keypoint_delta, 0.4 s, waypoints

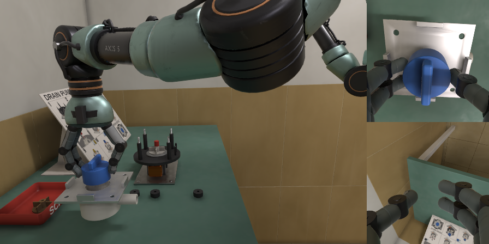R 350 38 1031, -37 84 40, 4 44 -90, 24, tips 0 -21 145, 12 20 146, -12 20 146. L -184 205 462, 0 100 1, 100 0 -3, 46, tips 0 32 145, 12 -31 147, -12 -31 146. Base. Camera 349, -1 24 97, 100 3 0

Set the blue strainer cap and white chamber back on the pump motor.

R500500500t500499500i500500500m500500500 L515433522485500510514500509t500468488i500526492m500526492 B500500500
